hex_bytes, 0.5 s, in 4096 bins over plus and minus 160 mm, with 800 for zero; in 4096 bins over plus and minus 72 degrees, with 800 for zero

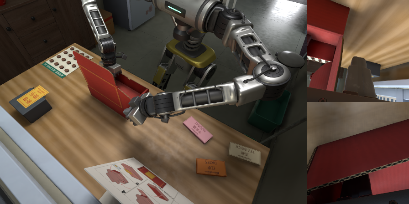R -208 682 644, 1 97 -22, 79 -14 -60, 0. L -96 558 380, -64 70 33, -46 0 -89, 0. Base. Camera 699, 1 79 61, 100 -1 0

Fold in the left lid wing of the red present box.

800800800800800800FFF8506907BF79C7FD810FF8800800800
